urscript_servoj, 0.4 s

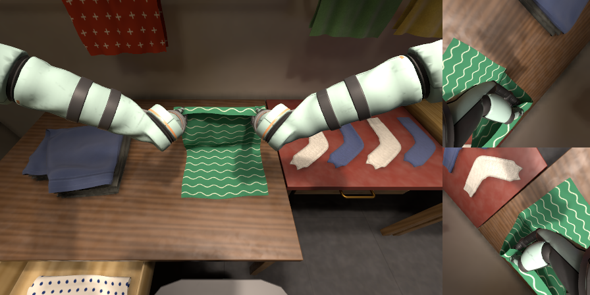R joints 117 49 -118 115 51 -65 -46, 594 -109 974, 99 10 -1, -1 0 -100, 0, tips 12 42 101, 18 45 105, 2 41 103. L joints 116 50 -117 116 51 -66 -47, 594 116 974, 99 -10 -1, 1 0 100, 0, tips 12 -40 102, 18 -46 105, 4 -43 104. Torso joints 213. Base. Head 0 41. Camera 160 0 1330, 63 0 -77, 0 -100 0
servoj([2.0404, 0.8502, -2.0609, 2.0085, 0.8920, -1.1382, -0.7953]) # right
rq_move(255) # right
set_thumb([0.012, 0.042, 0.101]) # right
set_index([0.018, 0.045, 0.105]) # right
set_middle([0.002, 0.041, 0.103]) # right
servoj([2.0242, 0.8755, -2.0497, 2.0199, 0.8832, -1.1476, -0.8121]) # left
rq_move(255) # left
set_thumb([0.012, -0.040, 0.102]) # left
set_index([0.018, -0.046, 0.105]) # left
set_middle([0.004, -0.043, 0.104]) # left
set_torso([0.213])
set_base([0.000, 0.000, 0.0000])
set_head([-0.0014, 0.7224])

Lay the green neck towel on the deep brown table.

servoj([1.9776, 0.7819, -2.0770, 1.7498, 0.9191, -0.9189, -0.9913]) # right
set_thumb([0.017, 0.067, 0.084]) # right
set_index([0.016, 0.024, 0.093]) # right
set_middle([0.004, 0.035, 0.099]) # right
servoj([1.9662, 0.7710, -2.0569, 1.7460, 0.9287, -0.9490, -0.9952]) # left
set_thumb([0.018, -0.068, 0.084]) # left
set_index([0.016, -0.023, 0.093]) # left
set_middle([0.004, -0.034, 0.098]) # left
set_head([-0.0013, 0.7205])
